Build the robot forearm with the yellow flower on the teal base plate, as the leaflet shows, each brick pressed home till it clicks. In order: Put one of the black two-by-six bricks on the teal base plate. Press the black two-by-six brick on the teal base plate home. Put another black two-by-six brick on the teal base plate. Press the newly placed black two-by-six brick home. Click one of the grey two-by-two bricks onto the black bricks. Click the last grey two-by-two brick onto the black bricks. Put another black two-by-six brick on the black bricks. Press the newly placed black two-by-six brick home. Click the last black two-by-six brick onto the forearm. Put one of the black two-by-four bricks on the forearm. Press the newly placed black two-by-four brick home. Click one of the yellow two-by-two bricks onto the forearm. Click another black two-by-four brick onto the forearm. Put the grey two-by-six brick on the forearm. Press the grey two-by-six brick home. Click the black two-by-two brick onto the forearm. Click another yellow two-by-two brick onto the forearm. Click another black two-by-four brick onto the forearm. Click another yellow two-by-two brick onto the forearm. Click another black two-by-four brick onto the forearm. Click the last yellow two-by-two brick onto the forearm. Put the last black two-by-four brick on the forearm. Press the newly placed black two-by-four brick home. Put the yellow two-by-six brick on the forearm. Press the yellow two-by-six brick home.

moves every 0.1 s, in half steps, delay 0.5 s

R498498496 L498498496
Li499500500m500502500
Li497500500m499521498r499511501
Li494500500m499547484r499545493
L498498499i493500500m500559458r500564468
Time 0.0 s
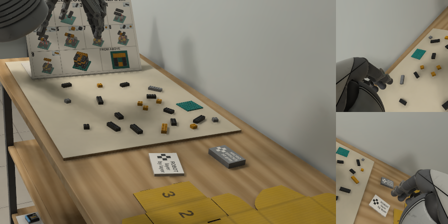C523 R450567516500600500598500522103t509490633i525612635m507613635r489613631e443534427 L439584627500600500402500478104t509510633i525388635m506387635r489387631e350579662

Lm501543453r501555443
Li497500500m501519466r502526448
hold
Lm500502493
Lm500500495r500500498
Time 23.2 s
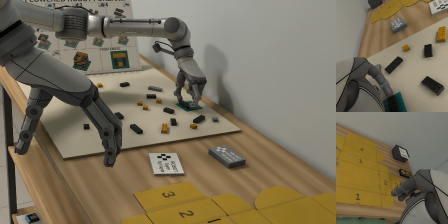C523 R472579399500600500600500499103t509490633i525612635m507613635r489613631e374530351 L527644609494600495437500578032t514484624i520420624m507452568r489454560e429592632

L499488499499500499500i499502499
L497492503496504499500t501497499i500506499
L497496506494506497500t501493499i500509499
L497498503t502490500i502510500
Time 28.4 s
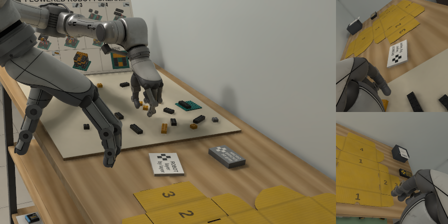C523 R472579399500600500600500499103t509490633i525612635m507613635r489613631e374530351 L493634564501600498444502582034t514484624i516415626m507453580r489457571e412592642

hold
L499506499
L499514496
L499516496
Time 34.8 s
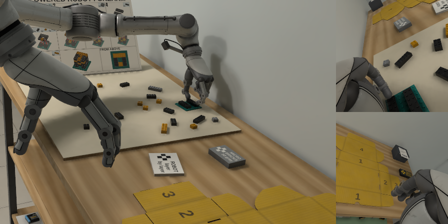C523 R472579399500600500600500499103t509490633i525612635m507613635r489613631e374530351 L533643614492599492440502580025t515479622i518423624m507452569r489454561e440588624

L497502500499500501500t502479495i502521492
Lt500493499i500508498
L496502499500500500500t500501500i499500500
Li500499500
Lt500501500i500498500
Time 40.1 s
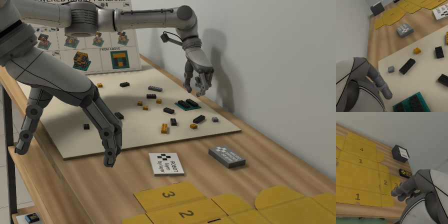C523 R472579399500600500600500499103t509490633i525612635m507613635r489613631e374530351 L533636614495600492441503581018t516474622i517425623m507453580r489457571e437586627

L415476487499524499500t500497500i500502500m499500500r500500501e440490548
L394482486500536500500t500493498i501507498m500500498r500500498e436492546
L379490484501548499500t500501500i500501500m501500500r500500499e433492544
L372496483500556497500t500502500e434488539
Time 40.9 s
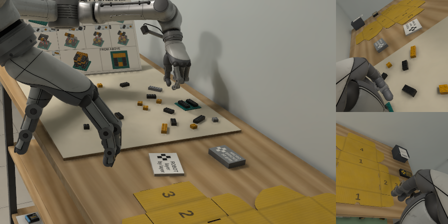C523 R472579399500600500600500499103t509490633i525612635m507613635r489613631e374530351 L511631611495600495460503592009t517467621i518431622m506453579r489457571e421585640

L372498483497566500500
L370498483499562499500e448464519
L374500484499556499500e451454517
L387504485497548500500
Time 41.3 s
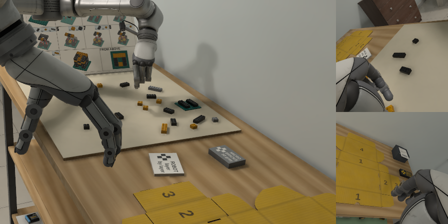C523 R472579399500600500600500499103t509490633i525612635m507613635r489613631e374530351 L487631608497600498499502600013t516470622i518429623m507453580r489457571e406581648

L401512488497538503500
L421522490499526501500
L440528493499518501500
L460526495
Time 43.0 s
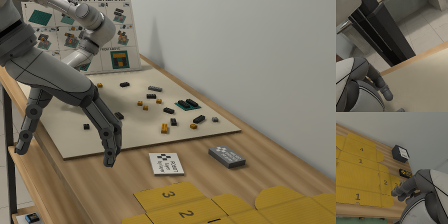C523 R472579399500600500600500499103t509490633i525612635m507613635r489613631e374530351 L433640601498600499571502570013t516470622i518429623m507453580r489457571e381568655

Lt501496500i501504500
hold
Lt501496500i501504500
Lt501496500i500504500
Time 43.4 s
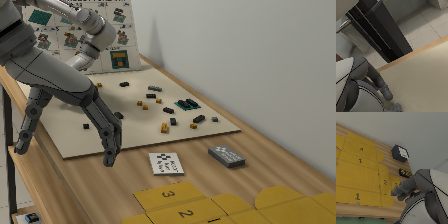C523 R472579399500600500600500499103t509490633i525612635m507613635r489613631e374530351 L433644601498600499571502570013t516470622i518429623m507453580r489457571e382571655

Lt501496500i500504500
Lt501496500i500504500
Lt500496500i500504500
Lt500496500i500504500
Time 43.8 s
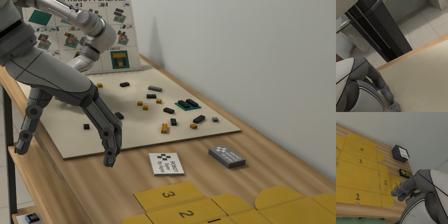C523 R472579399500600500600500499103t509490633i525612635m507613635r489613631e374530351 L433645601498600499571502570009t517468622i519431623m507453580r489457571e382571655

Lt500499500i500501500
Lt500496499i501504498m500500499r500500498
Lt500493497i501506496m500500496r500500497
L499498501t500492497i501507496r500500497
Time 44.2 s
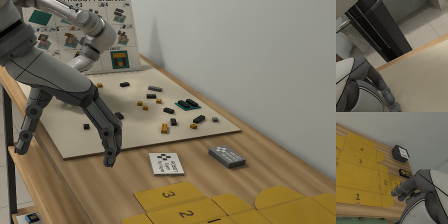C523 R472579399500600500600500499103t509490633i525612635m507613635r489613631e374530351 L433644601498600499571502570002t517463622i519436623m507453580r489457571e382571655

L499484501t501491497i501508497m500500496r500500497
L500466500500498500500t501491497m500500497r500500497
L514446500500490500500t501491497m500500497r500500497
L534436502500480500500t501492497m500500497r500500497
L571450507500466500500
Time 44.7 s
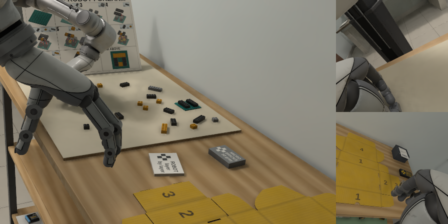C523 R472579399500600500600500499103t509490633i525612635m507613635r489613631e374530351 L433644601498600499571502570001t518462622i519437624m507453578r489457570e382571655

L605476512501456501500t501492497i502509496m500500497r500499497
L625492515500448503500
L629498513501442501500t501492497m500500497r500499498
L629500513501436501500
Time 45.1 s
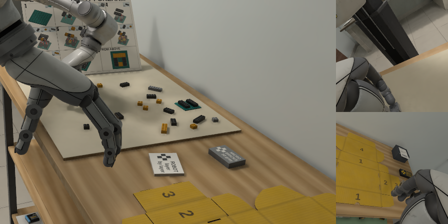C523 R472579399500600500600500499103t509490633i525612635m507613635r489613631e374530351 L435638601498600499569502573001t518462622i519437624m507453574r489457566e382567655

L628500512501434501500t501492497m500499498r500499498
L629500513501434501500e563526475
L629500513503434500500
L629500513501438499500
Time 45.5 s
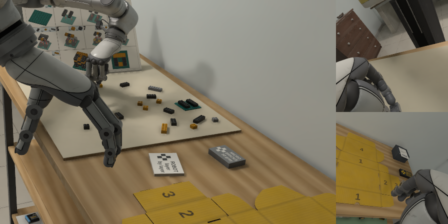C523 R472579399500600500600500499103t509490633i525612635m507613635r489613631e374530351 L459631604496600498538503592001t518462622i519437624m507453570r489456562e390572654

L626502513501444499500
L615506511501452499500
L599512509501462499500
L578522508501472499500
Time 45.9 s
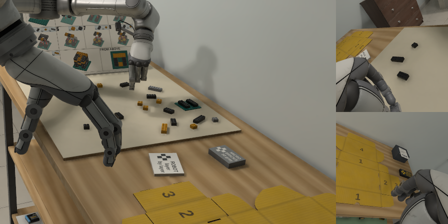C523 R472579399500600500600500499103t509490633i525612635m507613635r489613631e374530351 L487631607494600497490503600001t518462622i519437624m507452568r489455560e404580649

L558532506503482497500
L538532504503492497500
L523524502
L510512501
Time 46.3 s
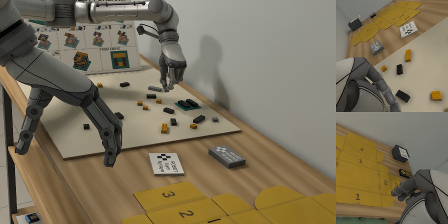C523 R472579399500600500600500499103t509490633i525612635m507613635r489613631e374530351 L510631609494600495456502590001t518462622i519437624m507452568r489455560e418585641

hold
hold
hold
L499502501496492499500
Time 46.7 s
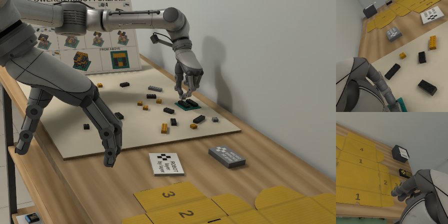C523 R472579399500600500600500499103t509490633i525612635m507613635r489613631e374530351 L525638610494600494444502583001t518462622i519437624m507452568r489455560e428588634

L497506503491486497500
L496506501493488496500
L496506501
L497504500
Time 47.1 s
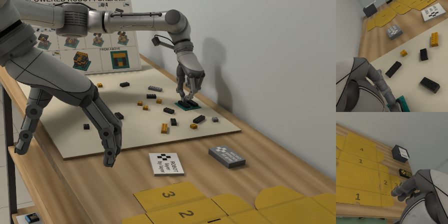C523 R472579399500600500600500499103t509490633i525612635m507613635r489613631e374529351 L526639610495600494444502583001t518462622i519437624m507452568r489455560e430589633

hold
hold
L499500496
L499500496499502501500
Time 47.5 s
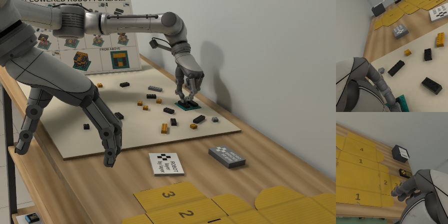C523 R472579399500600500600500499103t509490633i525612635m507613635r489613631e374530351 L526640611498599490438507578001t518462622i519437624m507452568r489455560e427591634

hold
L499500499
hold
hold
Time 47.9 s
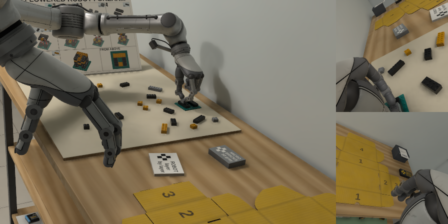C523 R472579399500600500600500499103t509490633i525612635m507613635r489613631e374530351 L526640611498599490438507578002t518462622i519437624m507452568r489455560e426591634

L499508499t501489496i501511494r500499500
L497516500501500499500t502482492i503518489m500500501r500499501e501502499
L497522500506500494500t503474488i505524484
L497524500507500493500t503474489
L499526501497500506500t503474488m500499500
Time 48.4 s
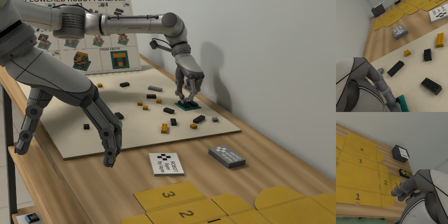C523 R472579399500600500600500499103t509490633i525612635m507613635r489613631e374530351 L526641610497599489439507579002t518462622i519437624m507452568r489455560e427591634

L500526503489500517500t503474489m500499499r500500499
L499526501496500507500t503473489i505524486
L497524500507500493500t503473489
L496516501t503473489
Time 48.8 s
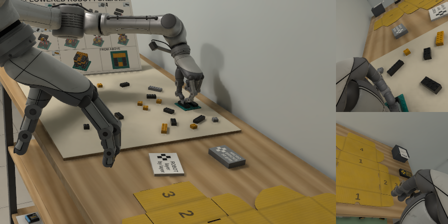C523 R472579399500600500600500499103t509490633i525612635m507613635r489613631e374530351 L526641610499600491439507579002t518463622i519437623m507452568r489454561e426591634

L497510503500500503500t503473489
L499504501497498506500t503473489
L499498501t502479492i504518490
Lt501493498i501506497
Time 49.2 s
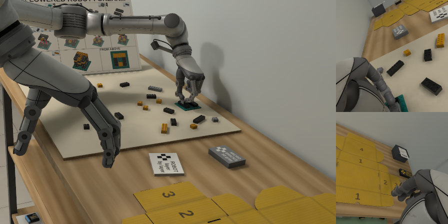C523 R472579399500600500600500499103t509490633i525612635m507613635r489613631e375530351 L526642610496599488438507578003t517463621i519437623m507451568r489454560e428591633

L497498500499498499500t500501499i500500499
Li500499499
Lt500502500
L497498500t500502500i500498500
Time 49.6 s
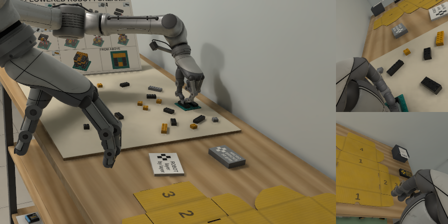C523 R472579399500600500600500499103t509490633i525612635m507613635r489613631e374530351 L526641610497599490438506579003t517463622i519438623m507451568r489454560e427591634

Lt499504500i499495500m500501504r500501503
Lm500502507r500501506
Li500496501m500502508r500501507
Lt500501501i500498501m499501508r500501506
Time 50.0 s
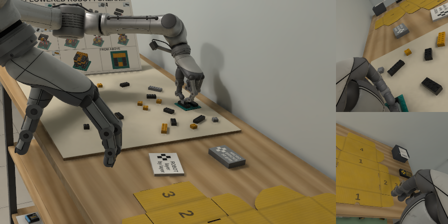C523 R472579399500600500600500499103t509490633i525612635m507613635r489613631e374530351 L526641610497599489437507578003t517464622i519437623m507451568r489454560e427591634

Lr500501505
L497488500r500502504
L497476500m500499502
L500466500
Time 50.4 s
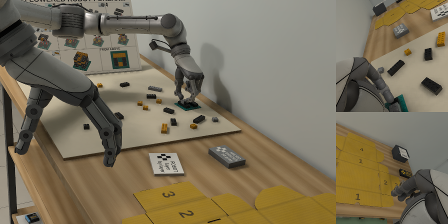C523 R472579399500600500600500499103t509490633i525612635m507613635r489613631e374530351 L526641610497599489437507578009t517467622i518432623m507453573r489455564e426591634

L499464499
L497476500
hold
L499498501
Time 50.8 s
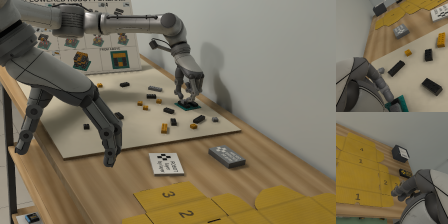C523 R472579399500600500600500499103t509490633i525612635m507613635r489613631e374530351 L526640610497599489437507578010t517468622i518431624m506453579r489456571e426590634

hold
L500498497t500501500i500499500
L511494486t499502500i499498500
L526490470503504497500
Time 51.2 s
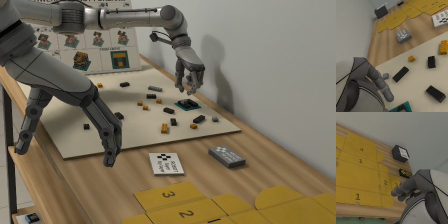C523 R472579399500600500600500499103t509490633i525612635m507613635r489613631e374530351 L526634610498599490437507578010t517468622i518431624m507453580r489457571e426588635

L544490451508518494500
L557492435511530488500
L562496429514538483500
L561500431515540481500
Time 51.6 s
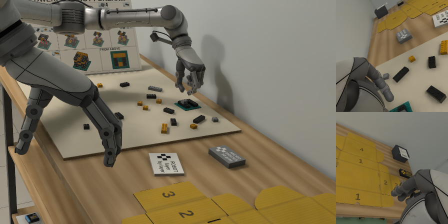C523 R472579399500600500600500499103t509490633i525612635m507613635r489613631e374530351 L526634610497599489437507578011t517468622i518430624m507453580r489457571e427588635

L553508442512532484500
L539516457507520490500
L522522474504510493500
L510524487
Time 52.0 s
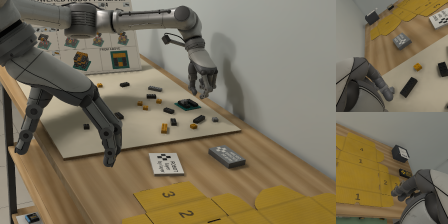C523 R472579399500600500600500499103t509490633i525612635m507613635r489613631e374530351 L537633599502600495451505587013t516470623i518429624m507453580r489457571e437587626

hold
L497504500
hold
hold
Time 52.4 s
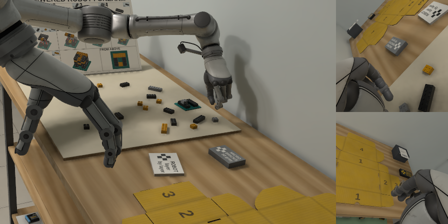C523 R472579399500600500600500499103t509490633i525612635m507613635r489613631e374530351 L548636588511599501470502595013t516470623i518429624m507453580r489457571e451586611

L497506497
L496512496
L496514496
L497510497
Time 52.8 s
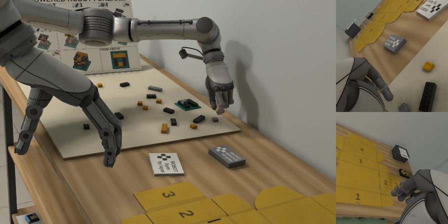C523 R472579399500600500600500499103t509490633i525612635m507613635r489613631e374530351 L549639587512599502471502596013t516470623i518429624m507453580r489457571e452587609

L499512499
L497514500
L497510500
L497506500t500498500i500502500
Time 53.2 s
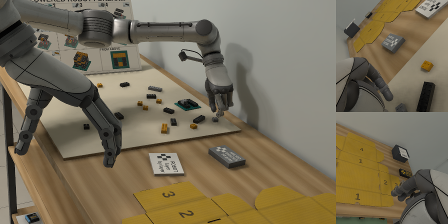C523 R472579399500600500600500499103t509490633i525612635m507613635r489613631e374530351 L549641586512599502471502596013t516470623i518429624m507453580r489457571e452588608

Lt501494500i501505500
Li501505500
Lt501494500i501506500
Lt501494500i500506500
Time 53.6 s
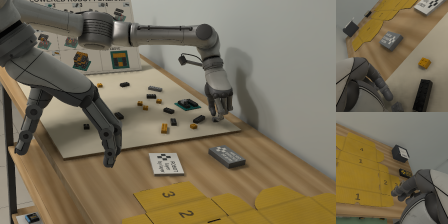C523 R472579399500600500600500499103t509490633i525612635m507613635r489613631e374530351 L549644586512599502471502596013t516470623i518429624m507453580r489457571e452589607

Lt501495500i500505500
Lt500499499i500501499
Lt501496498i501504498m500500499
L497496500t500495498i501506497m500500497r500499497
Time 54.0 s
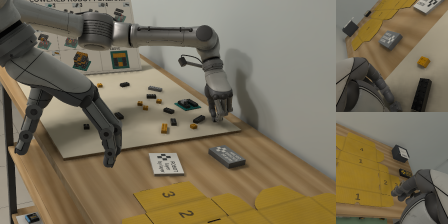C523 R472579399500600500600500499103t509490633i525612635m507613635r489613631e374530351 L549644586512599502471502596006t517465623i519433624m507453580r489457571e452590607

L496484501r500500497e504488501
L494470503499498501500t500494498m500500497r500500497e502482507
L489454517499492504500t501493498i501506498m500500497r500500497
L481444531496486507500t501492497i501507497m500500497r500500497
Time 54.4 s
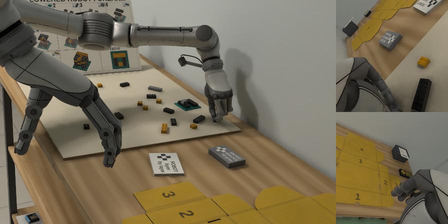C523 R472579399500600500600500499103t509490633i525612635m507613635r489613631e374530351 L549644586512599502471502596002t518462623i519435624m507453580r489457571e452590607

L466456559495476511500t501491497m500500497r500500497
L453478583492470517500t501491497i502509496m500500497r500499497
L451494589492470517500
L456500580492472514500t501491497m500500497r500499497
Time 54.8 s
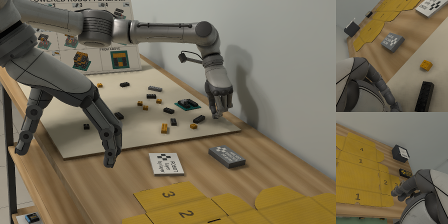C523 R472579399500600500600500499103t509490633i525612635m507613635r489613631e374530351 L549641586512599502470502595001t518462623i519437624m507453577r489457568e452588609

L463508564493480510500
L470512552496488507500t501491497m500500497r500499498
L477514536
L483512523t501491497m500499498r500499499
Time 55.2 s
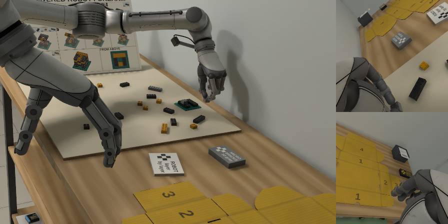C523 R472579399500600500600500499103t509490633i525612635m507613635r489613631e374530351 L541633600502600498452502588001t518461623i519436624m507453573r489456564e445585619

L490508510
hold
hold
hold
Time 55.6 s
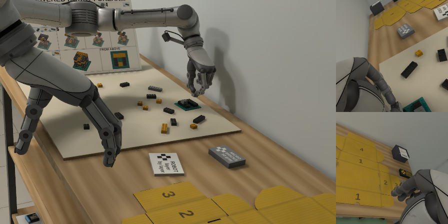C523 R472579399500600500600500499103t509490633i525612635m507613635r489613631e374530351 L534635613495600494441502581001t518461623i520436624m507452570r489455562e438586627

L499504499505488489500e472504523
L497508497509478479500
L493510499505484483500
L496510499
L499510499
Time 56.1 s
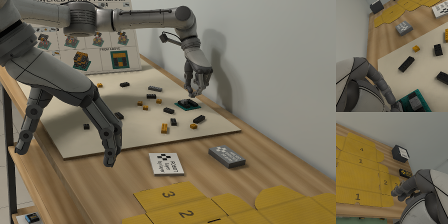C523 R472579399500600500600500499103t509490633i525612635m507613635r489613631e374530351 L532637615495600494441502581001t518461623i520436624m507452568r489454561e436586628

L500510500
hold
hold
hold
